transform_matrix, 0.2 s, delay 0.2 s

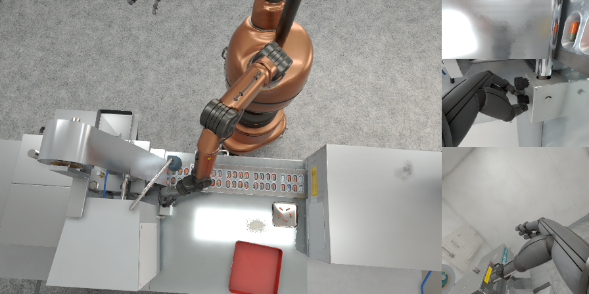R 481 63 474, 47 88 -2, 88 -47 1, 81, tips 13 -10 103, 18 89 104, 3 90 105, -11 90 102. L 405 677 69, 23 66 -71, -97 13 -20, 6, tips 12 -27 104, 14 -53 105, 5 -37 54, -9 -35 49. Camera 194 743 1275, 0 -26 -97, -100 -6 2
right matrix: 0.006 0.884 0.468 0.481 0.023 -0.468 0.883 0.063 1.000 0.006 -0.023 0.474; gripper: 0.081; thumb: 0.013 -0.010 0.103; index: 0.018 0.089 0.104; middle: 0.003 0.090 0.105; ring: -0.011 0.090 0.102
left matrix: 0.039 -0.972 0.231 0.405 -0.738 0.128 0.663 0.677 -0.674 -0.197 -0.712 0.069; gripper: 0.006; thumb: 0.012 -0.027 0.104; index: 0.014 -0.053 0.105; middle: 0.005 -0.037 0.054; ring: -0.009 -0.035 0.049

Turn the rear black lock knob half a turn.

right matrix: 0.006 0.884 0.468 0.482 0.023 -0.468 0.883 0.063 1.000 0.006 -0.023 0.474
left matrix: 0.257 -0.966 0.034 0.407 -0.696 -0.161 0.699 0.678 -0.670 -0.204 -0.714 0.069; gripper: 0.000; thumb: 0.018 -0.062 0.084; index: 0.020 -0.018 0.084; middle: 0.005 -0.038 0.052; ring: -0.009 -0.036 0.047
